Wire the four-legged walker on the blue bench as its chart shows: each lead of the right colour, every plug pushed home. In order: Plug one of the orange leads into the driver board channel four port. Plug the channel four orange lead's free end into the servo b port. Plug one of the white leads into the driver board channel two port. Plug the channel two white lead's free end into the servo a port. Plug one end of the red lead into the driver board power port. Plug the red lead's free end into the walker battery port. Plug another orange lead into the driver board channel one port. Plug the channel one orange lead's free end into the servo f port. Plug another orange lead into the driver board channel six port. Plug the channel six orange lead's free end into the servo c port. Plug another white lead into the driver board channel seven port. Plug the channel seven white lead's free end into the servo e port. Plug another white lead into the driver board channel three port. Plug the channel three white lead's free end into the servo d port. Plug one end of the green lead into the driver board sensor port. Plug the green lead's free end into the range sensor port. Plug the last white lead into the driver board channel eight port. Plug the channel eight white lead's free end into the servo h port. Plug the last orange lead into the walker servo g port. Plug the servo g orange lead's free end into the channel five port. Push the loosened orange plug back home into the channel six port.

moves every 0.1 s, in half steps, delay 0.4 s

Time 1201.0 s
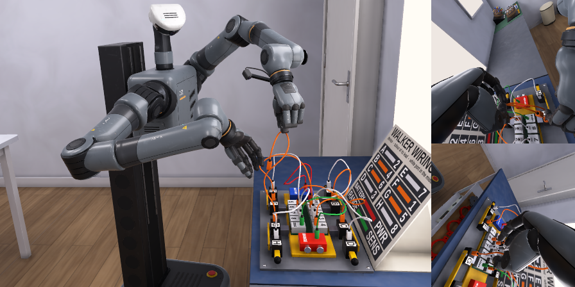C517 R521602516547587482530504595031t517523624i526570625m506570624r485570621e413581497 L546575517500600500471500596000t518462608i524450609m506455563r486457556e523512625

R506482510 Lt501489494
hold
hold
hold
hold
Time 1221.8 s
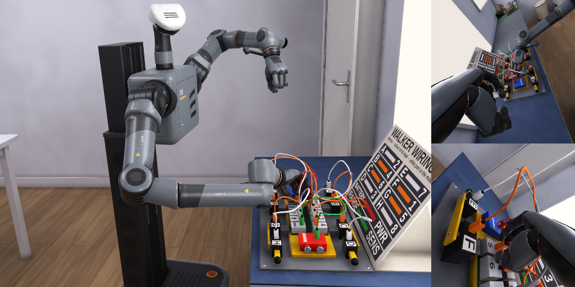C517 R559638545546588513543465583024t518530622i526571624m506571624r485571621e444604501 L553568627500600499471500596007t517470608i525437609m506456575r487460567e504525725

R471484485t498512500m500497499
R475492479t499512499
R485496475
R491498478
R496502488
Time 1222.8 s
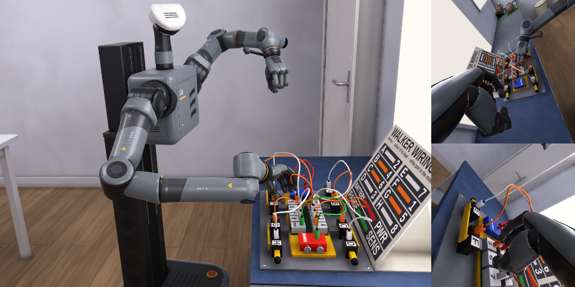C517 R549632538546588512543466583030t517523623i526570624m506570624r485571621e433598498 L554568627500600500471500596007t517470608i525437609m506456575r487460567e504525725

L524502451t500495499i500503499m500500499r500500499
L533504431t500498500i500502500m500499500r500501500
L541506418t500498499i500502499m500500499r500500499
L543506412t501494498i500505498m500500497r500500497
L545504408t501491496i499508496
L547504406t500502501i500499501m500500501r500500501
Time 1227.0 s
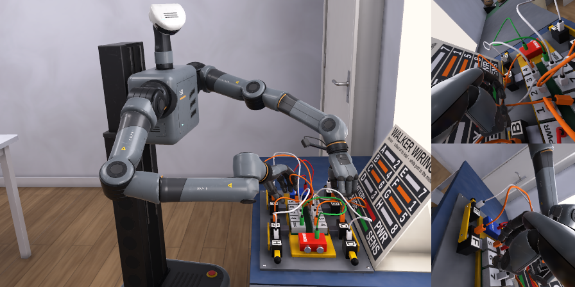C517 R549632538546588512544466583031t517523623i526570624m506570624r485570621e433598498 L590633530500600500482500598003t518468608i525439608m506456575r487460567e535569622

L500508502498500500500
L500508502
L500506502
L500504502
hold
hold
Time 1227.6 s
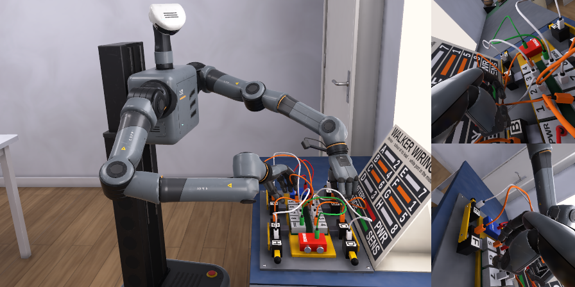C517 R548632538546588512544466583031t517523623i526570624m506570624r485570621e433598498 L590635530500600500482500598003t518468608i525439608m506456575r487460567e535571622

L500490500
L500482500502502498500
L498482500502510498500
L496490500500518500500
L490496498500518502500e479522481
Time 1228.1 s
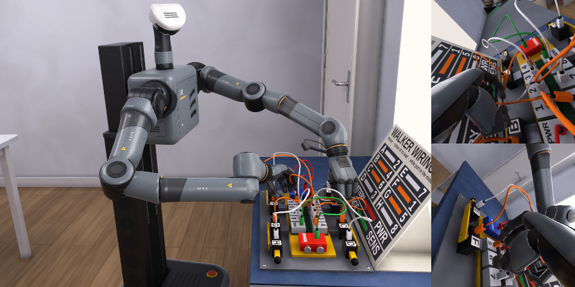C517 R549632538546588512544466583031t517523623i526570624m506570624r485570621e433598498 L590636530500600499482501598003t518468608i525439608m506456575r487460567e535571622

L492498498500514502500e496502496
L504496502500508500500e502492502
Le502492502
L502500502
L498500504498504500500
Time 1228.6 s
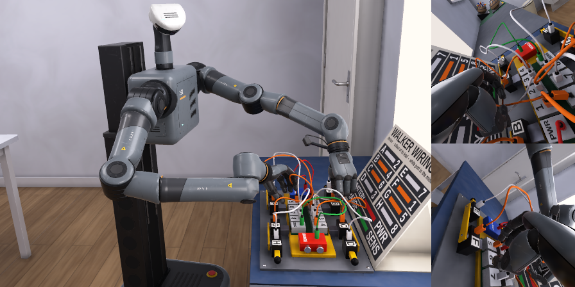C517 R549632538546588512544466583031t517523623i526570624m506570624r485570621e433598498 L589633530500600500493500600003t518468608i525439608m506456575r487460567e533573620

L496500504500506500500e498500502
hold
hold
hold
hold
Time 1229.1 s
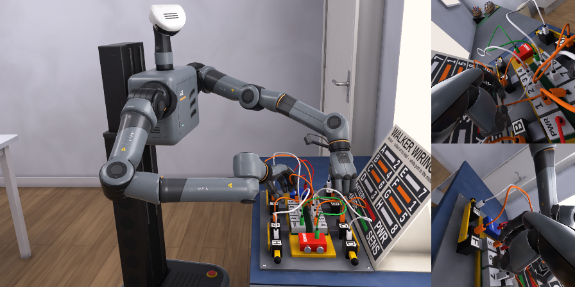C517 R549632538546588512544466583031t517523623i526570624m506570624r485570621e433599498 L589632531500600500498500600003t518468608i525439608m506456575r487460567e533572620

L500514510502494502500e510488510
L492510506e521474519
L488492494498498498500e519474519
L490492494e511486514
L494502500e502500508
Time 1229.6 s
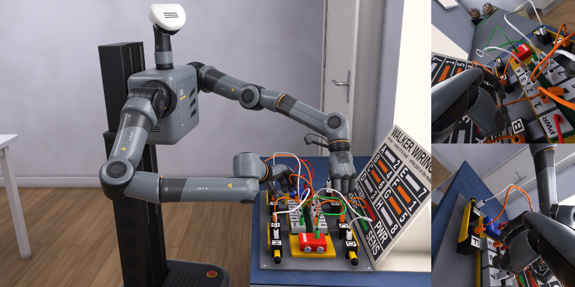C517 R549632538546588512544466583031t517523623i526570624m506570624r485570621e433598498 L589633531500600501498499600003t518468608i525439608m506456575r487460567e533571620

L496512502500500500500
L502510500
L502510500
L498508500
L498504500
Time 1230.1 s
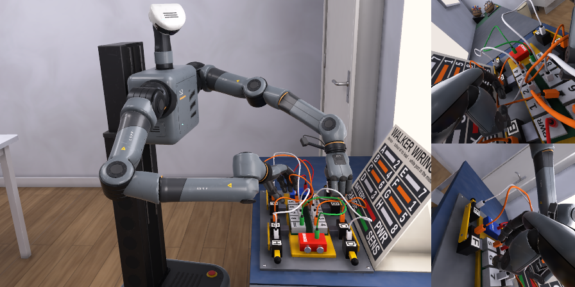C517 R548632539546588512543466583031t517523623i526570624m506570624r485570621e433598498 L586634531501600500496500600003t518468608i525439608m506456575r487460567e537567624

hold
hold
Lt500499500
Lt500494500i500504500
L500502500
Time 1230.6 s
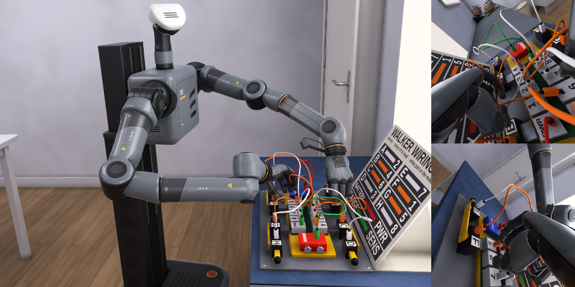C517 R548632538546588512544466583031t517523623i526570624m506570624r485570621e433598498 L587636531501600500496500600003t518468608i525439608m506456575r487460567e536569623

Li500504500
Lt500497500i500504500
Lt500497500i500504500
Li500505500
Lt500496500i500505500
Lt500496500
Lt500495499i500505498
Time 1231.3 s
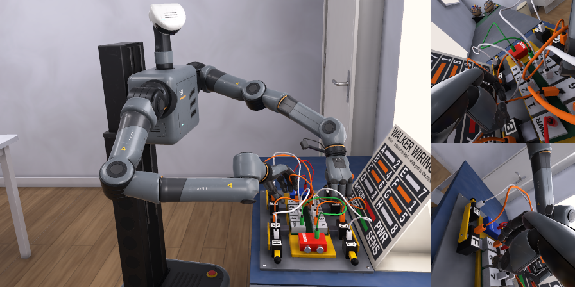C517 R549632538546588512544466583031t517523623i526570624m506570624r485570621e433598498 L587636531501600500496500600000t518462608i525444609m506456575r487460567e536570623

Lt500495497m500500499
Lt501491494i499510494m500500497r500500497
Lt502487492i499513491
Li499512492m500500497r500500497
L500498500t502488493m500500497r500500497
L498492500m500500497r500500497
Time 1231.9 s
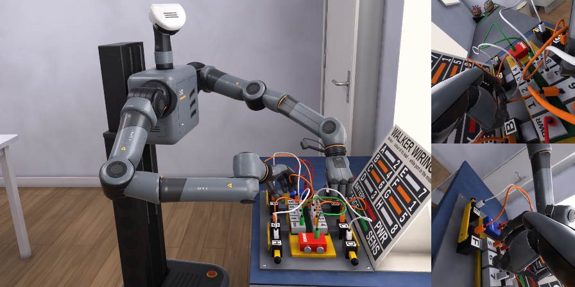C517 R549632538546588512544466583031t517523623i526570624m506570624r485570621e433598498 L587636531501600500496500600000t517460609i524447610m506456575r487460567e536570623

L498488500m500500497r500500497
L498488502m500500497r500500497
L496492502m500500497
L498494500m500500497r500499498
Lm500500497r500499498
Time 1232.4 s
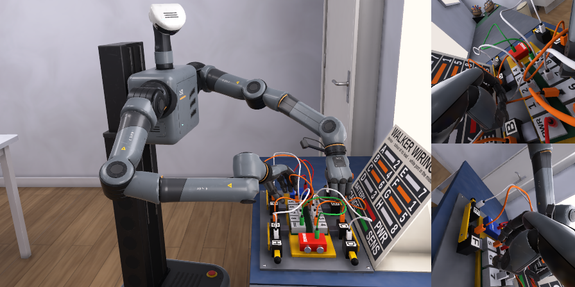C517 R549632538546588512544466583031t517523623i526570624m506570624r485570621e433598498 L587635531501600500496500600000t517459608i524449610m506456569r487460561e536569623

hold
L500500500m500499498r500499499
hold
Lr500499499
L498498500
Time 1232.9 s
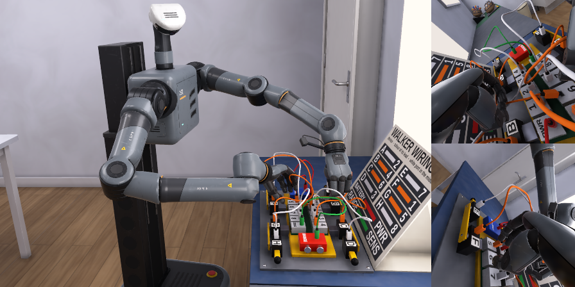C517 R549632538546588512544466583031t517523623i526570624m506570624r485570621e433598498 L586633531501600500496500600000t517459608i524449610m506456565r487459558e538566625

L496492500
L492484502
L490482502
L488484502
L486484503
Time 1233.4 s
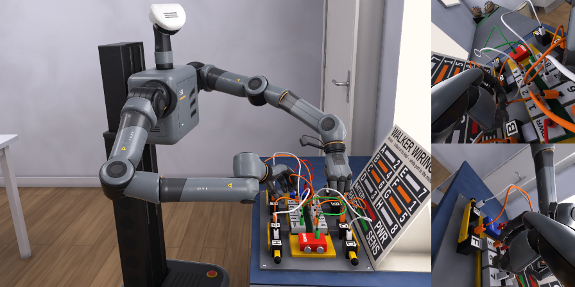C517 R549632538546588512544466583031t517523623i526570624m506570624r485570621e433598498 L586633531500600500496500600000t517459608i524449610m506455563r486458556e538566625

L486484501
L484486503
L484488503
hold
L498498500
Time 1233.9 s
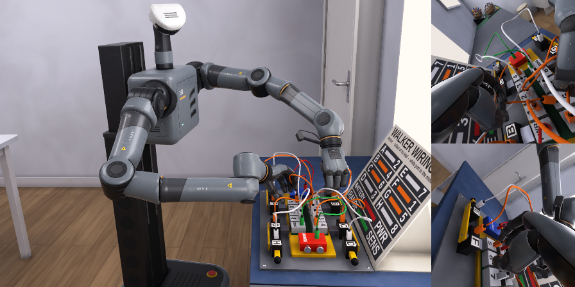C517 R549632538546588512544466583031t517523623i526570624m506570624r485570621e433598498 L583629532501600500496500600000t517459608i524449610m506455563r486458556e541559628

hold
hold
hold
L494496500
L490494500
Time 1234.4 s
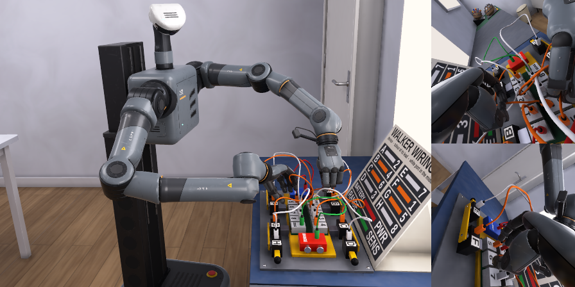C517 R549632538546588512544466583031t517523623i526570624m506570624r485570621e433598498 L580627532501600500496500600000t517459608i524449610m506455563r486458556e542555630

L488492500
L486492501
L486494501
L488494500
L492496500
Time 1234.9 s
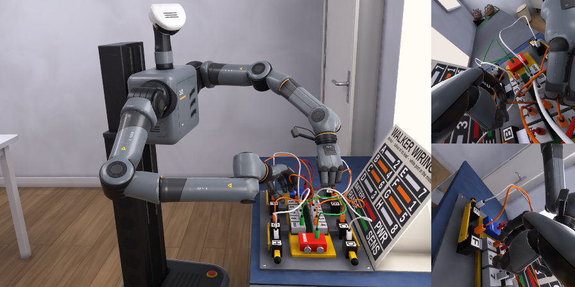C517 R549632538546588512544466583031t517523623i526570624m506570624r485570621e433598498 L579626532500600500496500600000t517459608i524449610m506455563r486458556e542553631

hold
hold
hold
R502500502t500504500i500496500m500496500r500496500 L498500500
R506500502498500500500 L496500500
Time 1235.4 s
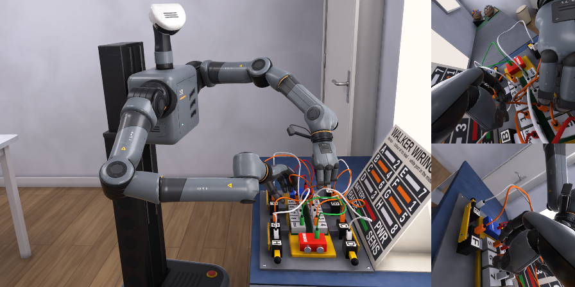C517 R548632538546588512544466583031t517523623i526570624m506570624r485570621e433598498 L576624532501600500496500600000t517459608i524449610m506455563r486458556e543550632

R510500502496500500500t500501500i500499500m500499500r500496500 L494498502
R512500502496498500500t500507498i500496499m500498499r500495500
R512502502496498500500t500501500i500499500m500499500r500499500 L496498502
R512502504496500500500t500505500i500497500r500497500 L494500502
R510500504496500500500t501512497i499493498m500496499r500497500 L494498502
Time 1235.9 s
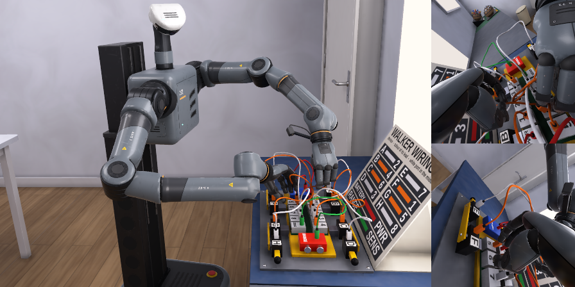C517 R549632539546588511543466584024t517526623i525567624m506567624r486567621e434598498 L575625532500600500496500600000t517459608i524449610m506455563r486458556e543550632

R510500502t500498501i500501501m500500501r500502500
R510502500498500502500i500503501m500501501 L498500502
R510504500t499492502r500505500
R512504500498500500500 L500500500
R510506500
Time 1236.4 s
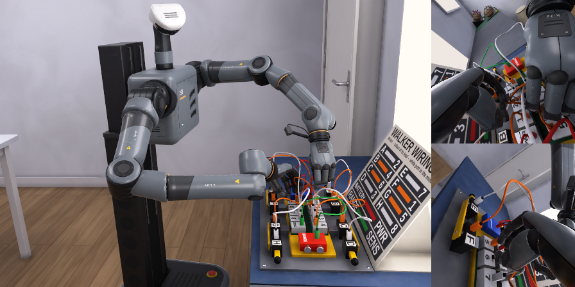C517 R553632539546589509543470585011t518535622i525561623m506564624r486563621e437598497 L574624532500600500496500600000t517459608i524449610m506455563r486458556e543548633

R510506500r500502500
R510504498r500501500
R508504498
hold
R502502500m500500499
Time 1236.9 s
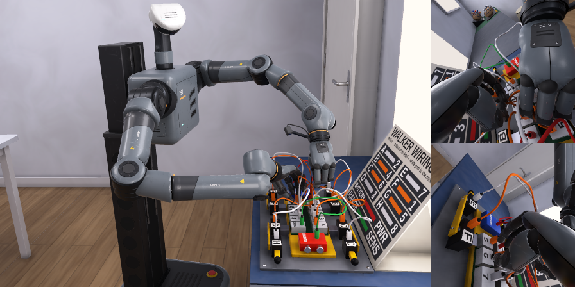C517 R555633539545589508543471586022t517528624i525566625m506567625r486567621e441598497 L574624532500600500496500600000t517459608i524449610m506455563r486458556e543548633

Rr500499500
Rm500499499
Rr499509500
hold
Rr499510500
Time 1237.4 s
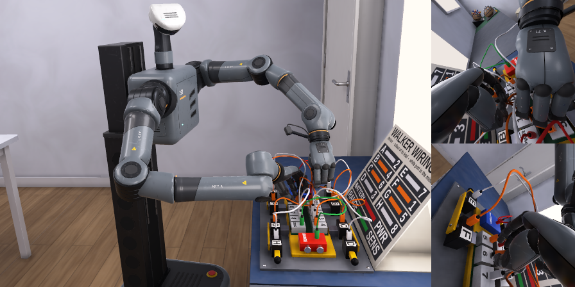C517 R557634539545589508543471586022t517528624i525566625m506567624r486568621e442599497 L574624532500600500496500600000t517459608i524449610m506455563r486458556e543548633

Rr499508500
hold
Rr500503500
hold
hold
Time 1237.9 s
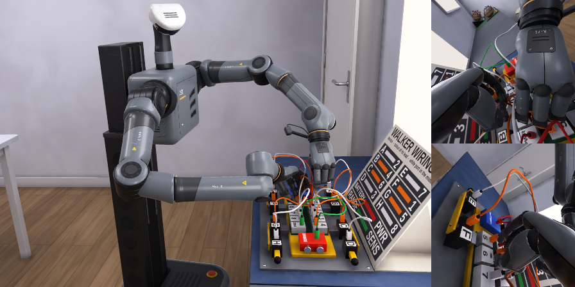C517 R557634539545589508543471586022t517528624i525566625m506566624r485577621e442599497 L574624532500600500496500600000t517459608i524449610m506455563r486458556e543548633

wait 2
R496496500
R492494500
R490494500
R488494500
R486494501
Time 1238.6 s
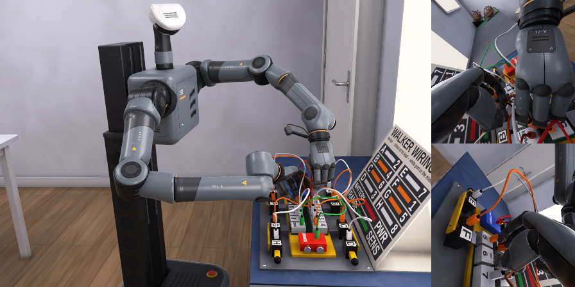C517 R557634539545589508543471586022t517527624i525566625m506566624r484581621e442599497 L574624532500600500496500600000t517459608i524449610m506455563r486458556e543548633

R484496501
R484496503
R488496502
hold
hold
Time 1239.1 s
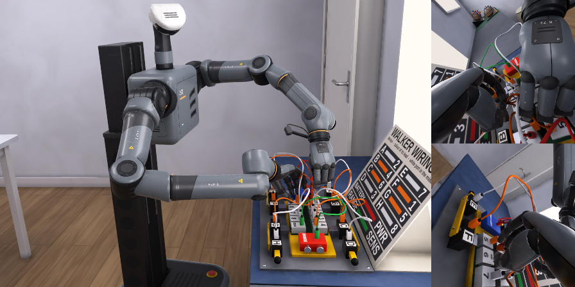C517 R554633539545589507543471585022t517527624i525566625m506566624r484581621e439597497 L574624532500600500496500600000t517459608i524449610m506455563r486458556e543548633

hold
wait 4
L500494502
L500488504
L498486506
L498486506
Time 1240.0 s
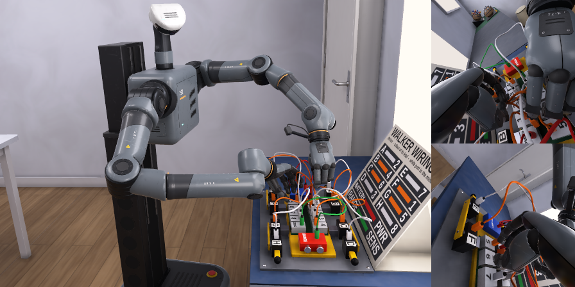C517 R552632539545589508543471585022t517527624i525566625m506566624r484581621e437596497 L574624532500600500496500600000t517459608i524449610m506455563r486458556e543548633

L496488504
L494490504
L492494506
L490496506
L490498506
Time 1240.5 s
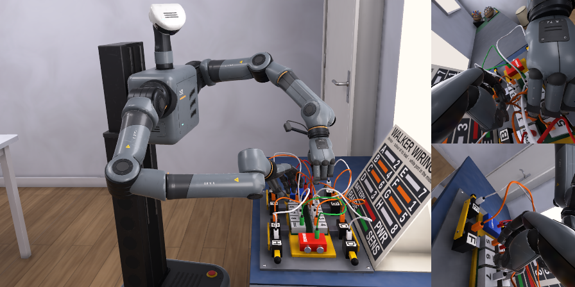C517 R552632539545589508543471585022t517527624i525566625m506566624r484581621e437596497 L574621534500600500496500600000t517459608i524449610m506455563r486458556e543546634

L490500504
hold
hold
hold
hold
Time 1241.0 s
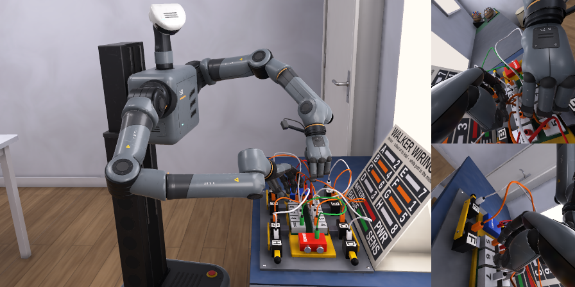C517 R552632539545589508543471585022t517527624i525566625m506566624r484581621e437596497 L571620535500600500496500600000t517459608i524449610m506455563r486458556e544543636

hold
R496498498 L498498500
R492494496 L496498498
R490492496 L494498496
R490492494 L492500494
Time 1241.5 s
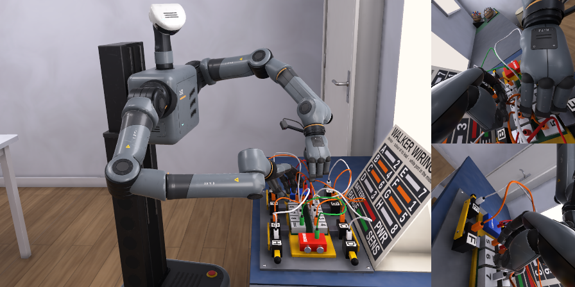C517 R552632539545589508543471585022t517527624i525566625m506566624r484581621e437596497 L571620535500600500496500600000t517459608i524449610m506455563r486458556e544542637

R492492494 L490500494
R492494496 L490500494
L490498494
L490498496
L494500496
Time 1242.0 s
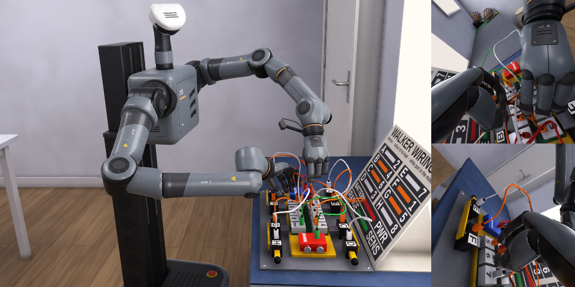C517 R549630538545589507543471585022t517527624i525566625m506566624r484581621e435595496 L569620534500600500496500600000t517459608i524449610m506455563r486458556e544542636

L496500498
hold
hold
L500500500
hold
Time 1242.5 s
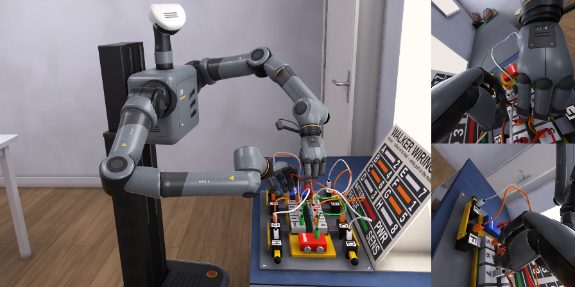C517 R549630537545589508543471585022t517527624i525566625m506566624r484581621e434594496 L567620533500600500496500600000t517459608i524449610m506455563r486458556e543541635

hold
hold
R500498502496498498500 L504496502
R500498506492498494500 L508494504
R500498508490500492500 L510492506
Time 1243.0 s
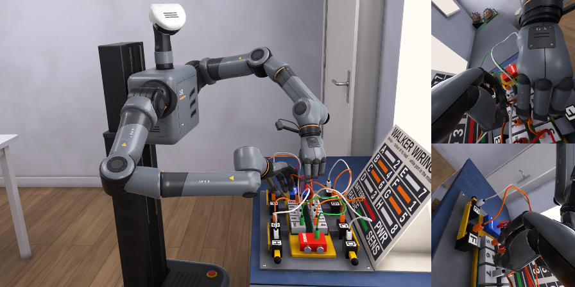C517 R549630537545589508543471585022t517527624i525566625m506566624r484581621e434594496 L567620533500600500496500600000t517459608i524449610m506455563r486458556e543541635

R502498510488500492500 L510490506
R506498510486500491500 L512490504
R510498510484500491500e506498498 L510490504
R514498509484500491500e510500498 L508494504
R518496507484500489500e514496495 L504496502
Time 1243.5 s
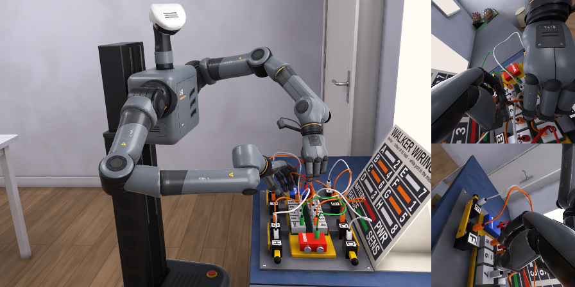C517 R549630538548588503542474587022t517527624i525566625m506566624r484581621e434594496 L568619533500600500496500600000t517459608i524449610m506455563r486458556e543541635

R518496505484498489500
R518498503484498489500
R518498503486500491500
R516498501488500492500
R512500502
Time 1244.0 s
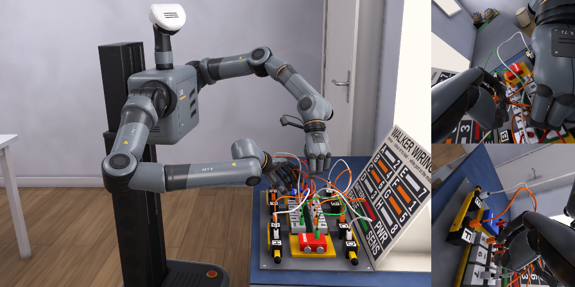C517 R553629540557581489539484591022t517527624i525566625m506566624r484581621e436592495 L571617534500600500496500600000t517459608i524449610m506455563r486458556e543541636

R508498500498500498500
R504498500
hold
hold
R500500500t500498500i500503500m500503501r501488500
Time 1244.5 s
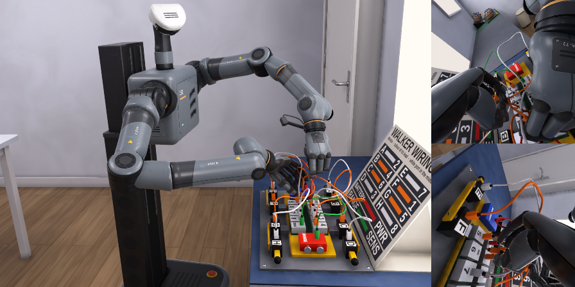C517 R558628540563576482538491592022t517527624i525566625m506566624r484581621e440592494 L571617534500600500496500600000t517459608i524449610m506455563r486458556e543541636

R502502498502500500500m500504501
R504504498504498500500t500498500m500504501r501490500
R504506498506498498500m500504501r500495500
R506508496508498498500r500497500
R508508496508498500500r500497500
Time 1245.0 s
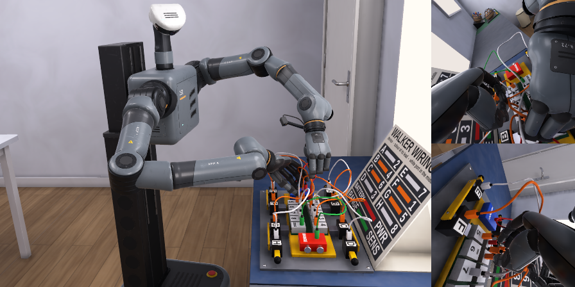C517 R558628540563576481538491592024t517527624i525567625m506566624r485575621e440592494 L571617534500600500496500600000t517459608i524449610m506455563r486458556e543541636

R508508496508496498500m500501500
R506508496508496498500
R506508498506498500500
R506508498r500500499
R506506498502500500500m500500499r500501499
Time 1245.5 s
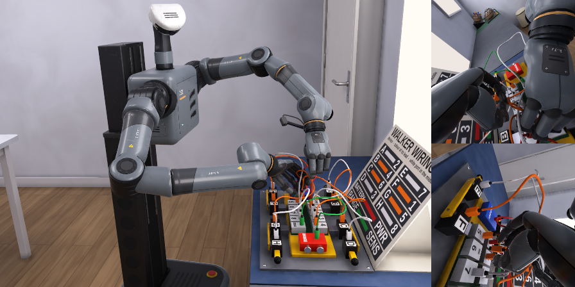C517 R560630540564576488535485592027t517525624i525569625m506570625r486568621e440596496 L571617534500600500496500600000t517459608i524449610m506455563r486458556e543541636

R506506498m500499500
Rr500501500
R502502498
hold
hold
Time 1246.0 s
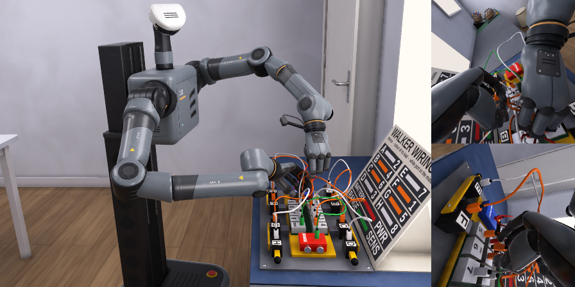C517 R561632539565576492534481592027t517525624i525569625m506570624r486568620e440599498 L571617534500600500496500600000t517459608i524449610m506455563r486458556e543541636

R502502502t500501500i500497500m500498500r500500501 L500498500
R504502502t500505500i499494500m500495500r500496501 Lt503483489i499516488
Rm500495500 Lt504481487i499518486
Rt500504500i499494500m500494500r501494500
Rt500504500i499494500m500494500r501494500 L500498500
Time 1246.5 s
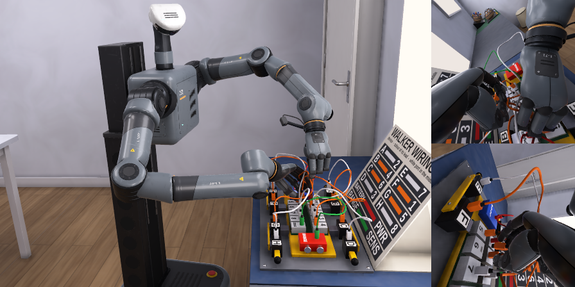C517 R562632539565576492534481592027t517525624i525569625m506569625r485568620e440600498 L571617534500600500496500600000t517459608i524449610m506455563r486458556e543541636

Rt500504500i499494500m500494500r501494500
Rt500504500i499493500m500494500r501494500
Rt500504500i499493500m500494500r501494499
Rt500499500i500499499m500494499r501494499
Rm500493499r501494500
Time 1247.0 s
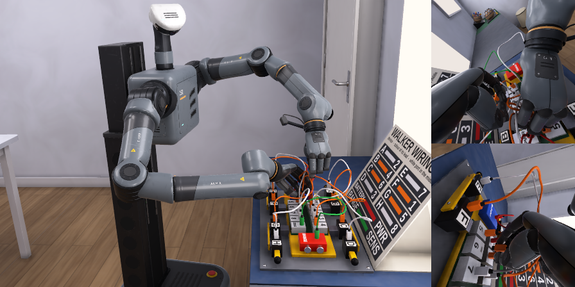C517 R562633539565576492534481592012t517531624i525560625m506561625r486561621e441600498 L571616534500600500496500600000t517459608i524449610m506455563r486458556e543541636

Rm500493499r500495500
Rm500494500r500495500
Rt501509498i500496499m500499499
Rt502521493i499489496m500496496r500497500
Rt504531487i499483493m500493495
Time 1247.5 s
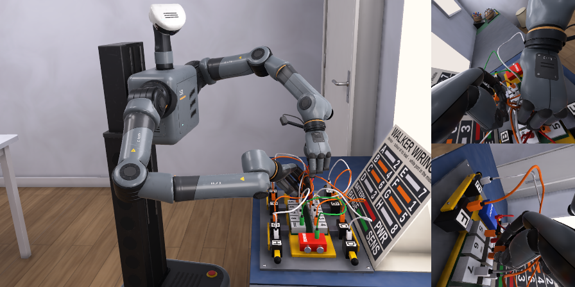C517 R562633539565576492534481592008t516531624i524556625m506554625r487554621e441600498 L571616534500600500496500600000t517459608i524449610m506455563r486458556e543541636

Rt504531486i498481492
hold
Ri498480491m500493496
Rt506528487i498479491
hold
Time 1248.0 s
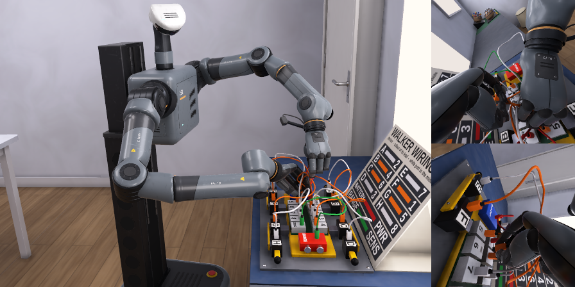C517 R562633539565576492534481592000t515537622i524557625m506549623r487549622e441600498 L571616534500600500496500600000t517459608i524449610m506455563r486458556e543541636

hold
hold
hold
hold
hold
hold
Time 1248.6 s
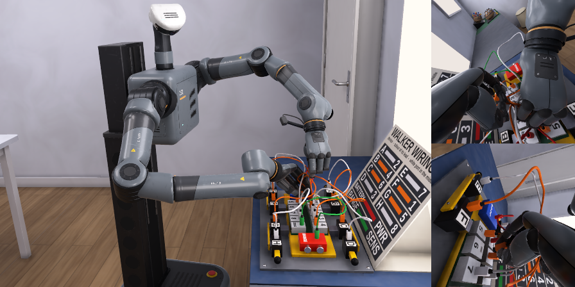C517 R562633539565576492534481592000t514538622i524558625m506549623r487549622e441600498 L571616534500600500496500600000t517459608i524449610m506455563r486458556e543541636

hold
hold
hold
hold
hold
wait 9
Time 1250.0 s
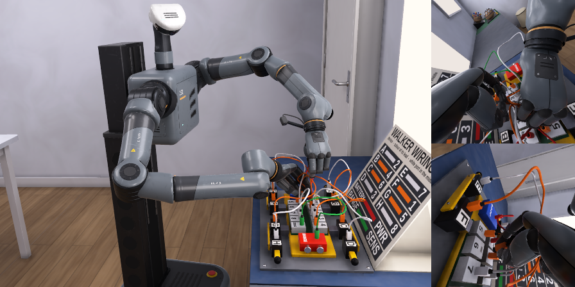C517 R562633539565576492534481592000t514538622i524558625m506549623r487549622e441600498 L571616534500600500496500600000t517459608i524449610m506455563r486458556e543541636

hold
hold
hold
hold
hold
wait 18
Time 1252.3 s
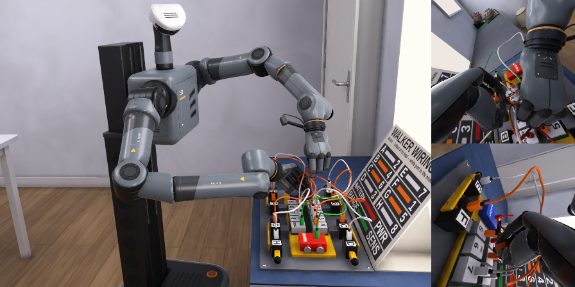C517 R562633539565576492534481592000t514539622i524558625m506549623r487548622e441600498 L571616534500600500496500600000t517459608i524449610m506455563r486458556e543541636

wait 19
Lt503485490i499513489m500501502r500500502
Lt501497496i500501496m500501507r500501505
Lt500508499i501491499r500502508
Lt500511500i501489500m500500506r500500507
Lt500511501i501489501m500500506r500501505
Lt500505501i500495501r500501503
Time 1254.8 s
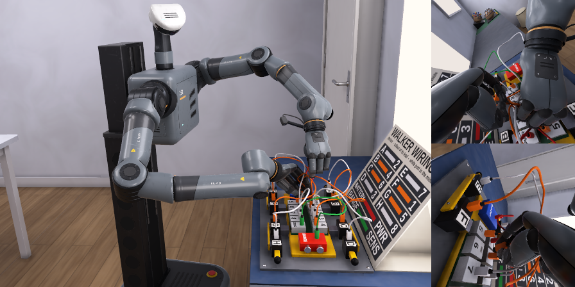C517 R562633539565576492534481592000t514539622i524558625m506549623r487548622e441600498 L571616534500600500496500600000t517459608i524449610m506455564r486458557e543541636

Li500499500
Li500501500
hold
hold
L502496500
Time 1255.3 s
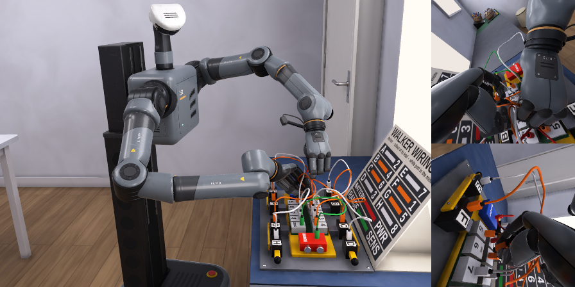C517 R562633539565576492534481592000t514539622i524558625m506549623r487548622e441600498 L571616534500600500496500600007t517470608i525437609m506456574r487460566e543540636

L502492500
R498500500 L504484502
R496500500502500502500 L506478502
R494500498506502504500 L510470502
R494500498510504508500 L512466504
R494502496514504509500 L514462505
R494504494514504509500 L516460505
